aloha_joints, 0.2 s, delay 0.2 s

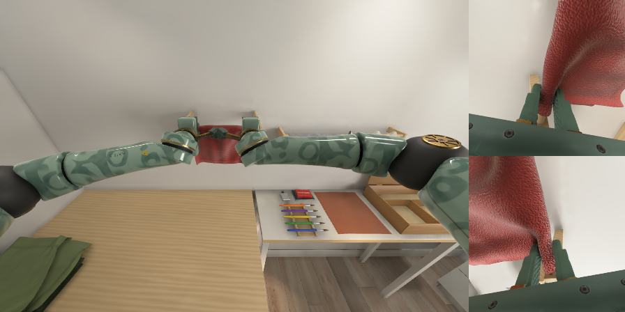R joints 100 19 -98 96 39 -88 30, 650 -44 1282, 99 1 -16, 16 0 99, 20. L joints 91 34 -86 103 34 -84 18, 653 137 1281, 99 2 -16, -16 0 -99, 20. Torso joints 432. Base. Head 0 32. Camera 129 0 1491, 85 0 -52, 0 -100 0
[1.586, 0.592, -1.506, 1.801, 0.588, -1.471, 0.309, 0.18, 1.748, 0.334, -1.713, 1.667, 0.684, -1.540, 0.527, 0.18, 0.432, 0.000, 0.000, 0.000, 0.002, 0.551]

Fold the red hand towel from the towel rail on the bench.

[1.582, 0.601, -1.499, 1.835, 0.600, -1.503, 0.320, 0.15, 1.746, 0.344, -1.705, 1.702, 0.697, -1.572, 0.538, 0.14, 0.432, 0.000, 0.000, 0.000, 0.003, 0.552]
